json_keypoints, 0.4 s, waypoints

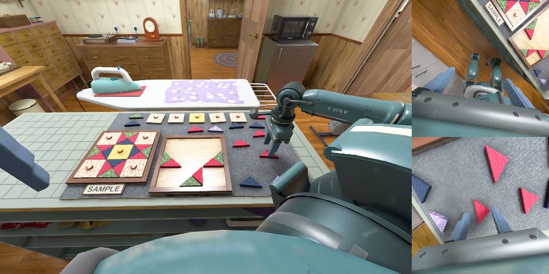R 279 -462 57, 0 1 -100, 80 -60 -1, 49. L 269 106 332, 0 0 -100, 0 -100 0, 110. Base. Head -35 43. Camera 97 -48 470, 60 -42 -68, -58 -82 0
{"right": {"points": [279.3, -463.4, 176.7, 251.7, -441.1, 57.0, 307.1, -482.5, 56.5]}, "left": {"points": [268.4, 105.9, 452.5, 268.7, 40.6, 332.6, 268.4, 170.6, 332.3]}, "base": [0.0, 0.0, 0.000], "head": [-0.614, 0.750]}

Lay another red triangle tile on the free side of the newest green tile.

{"right": {"points": [278.0, -473.7, 167.4, 251.1, -450.9, 47.6, 303.7, -495.8, 47.2]}, "left": {"points": [268.6, 105.9, 452.0, 268.9, 40.7, 332.1, 268.6, 170.7, 331.9]}, "base": [-0.4, 0.1, 0.000], "head": [-0.612, 0.750]}
